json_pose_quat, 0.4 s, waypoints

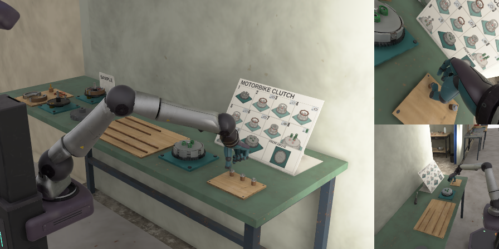R 578 -351 31, 0 0 -100, 97 26 0, 14, tips 17 26 106, 17 67 108, 6 44 74, -10 40 66, -21 39 59. Base. Camera -635 -1314 787, 66 66 -36, 70 -71 0
{"arm": {"position": [0.578, -0.351, 0.031], "rotation": [0.001, 0.609, 0.793, -0.001], "gripper": 0.014, "thumb": [0.017, 0.026, 0.106], "index": [0.017, 0.067, 0.108], "middle": [0.006, 0.044, 0.074], "ring": [-0.010, 0.040, 0.066], "little": [-0.021, 0.039, 0.059]}, "base": [0.000, 0.000, 0.000]}

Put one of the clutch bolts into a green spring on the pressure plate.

{"arm": {"position": [0.568, -0.449, 0.035], "rotation": [0.002, 0.783, 0.622, -0.001], "little": [-0.021, 0.040, 0.060]}}
